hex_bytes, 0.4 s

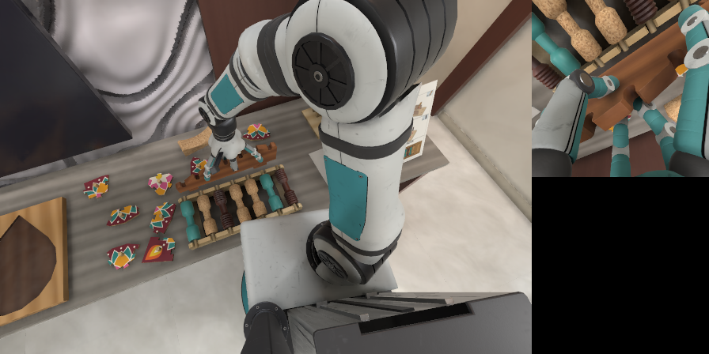R -112 675 384, -1 100 0, -38 0 92, 12, tips 0 -16 146, 89 -29 145, 7 11 145, -7 11 146, -89 -29 145. Base. Camera 844, 0 90 43, 100 0 0

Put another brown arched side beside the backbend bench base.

807802802800800800E7E8008157EA80080080080F80B80D7F37FE80B800800800778A9E800
